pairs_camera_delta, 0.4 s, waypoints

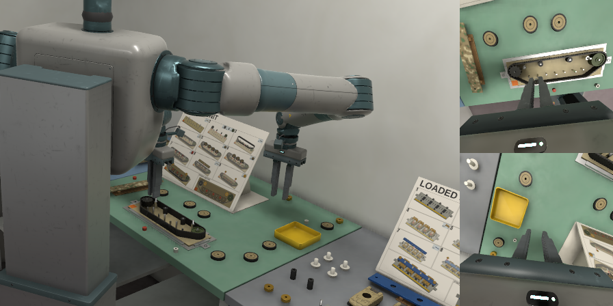R 162 132 1842, -9 94 34, -84 -26 48, 30. L -244 127 1825, -9 93 35, 69 31 -66, 12. Base. Camera 1658, 8 -93 -35

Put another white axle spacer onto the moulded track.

R: position x=+97 y=+15 z=+24 rotation rx=-1.7 ry=+20.8 rz=+7.2 | L: position x=+0 y=+27 z=+6 rotation rx=+0.0 ry=+0.1 rz=-0.2 grip=-12 | base forward=+0 left=+0 turn_left=+0.0
